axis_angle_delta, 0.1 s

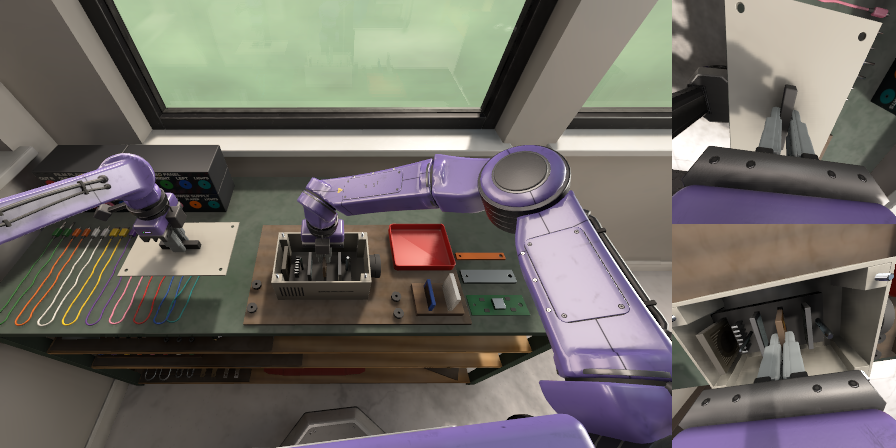R 515 -17 107, 0 0 -100, -10 -100 0, 7. L 537 319 180, 0 0 -100, 100 -9 0, 13. Base. Head -6 52. Camera 126 -7 728, 62 -6 -78, -10 -100 0

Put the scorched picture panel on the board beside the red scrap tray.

right position: 0.1 -0.1 5.5; rotation: 0.42 -0.91 -0.03 0.1; gripper: 0.4
left position: 0.0 0.0 0.1; gripper: 0.7
